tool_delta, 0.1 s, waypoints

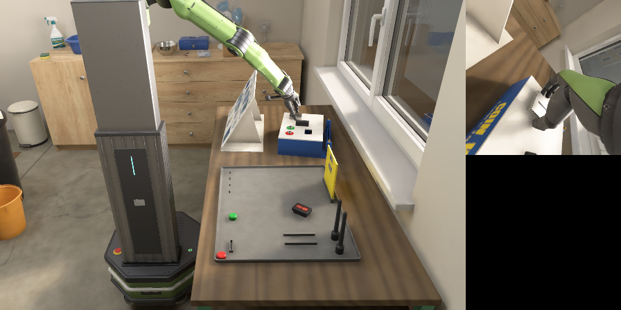R 281 724 1659, 39 92 -4, 18 -4 98, 55, tips 15 10 124, 23 79 125, 6 82 126, -10 43 57. Base. Camera 825, -1 49 87, 100 2 0

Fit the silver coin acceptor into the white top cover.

R501500500501501500510t501497500i501512501m500503500r500499505 B500500500
